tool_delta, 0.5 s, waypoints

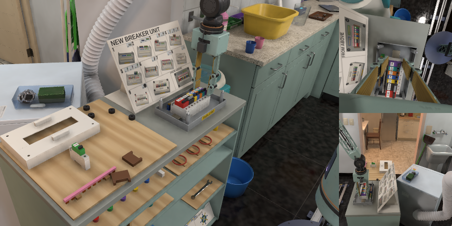R 177 594 1111, 0 100 0, 76 0 -65, 56. Base. Camera 1511, 3 55 83, 100 -6 0

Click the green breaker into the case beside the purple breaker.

R497499480500500500501 B500500500
